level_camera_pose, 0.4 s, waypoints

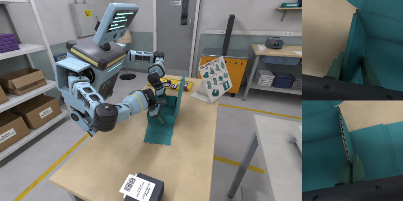R 59 619 776, 47 88 -9, -20 0 -98, 3. L 105 608 1006, 46 89 -8, -19 1 -98, 36. Base. Camera 650, -1 51 86, 100 2 0
R515655444547588491480500402003 L526652502546589492481501402036 B500500500

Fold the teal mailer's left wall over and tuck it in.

R515657444546588491480500402005 L526652501546589492481501402036
